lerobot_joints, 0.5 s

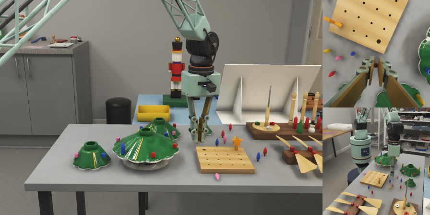R joints 9 46 93 0 41 120, 864 -134 47, 0 0 -100, -78 63 0, 10. Torso joints 15. Base. Camera -134 -677 513, 78 55 -30, 58 -81 1
{"j1.pos": 9.1, "j2.pos": 46.2, "j3.pos": 92.7, "j4.pos": -0.2, "j5.pos": 40.9, "j6.pos": 119.8, "grip.pos": 6, "t1.pos": 15.4, "forward.pos": 0.0, "left.pos": 0.0, "turn_left.pos": 0.0}

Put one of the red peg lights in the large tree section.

{"j1.pos": 10.6, "j2.pos": 37.6, "j3.pos": 102.3, "j4.pos": -0.2, "j5.pos": 40.1, "j6.pos": 95.8, "grip.pos": 0, "t1.pos": 15.5, "forward.pos": 0.0, "left.pos": 0.1, "turn_left.pos": 0.0}
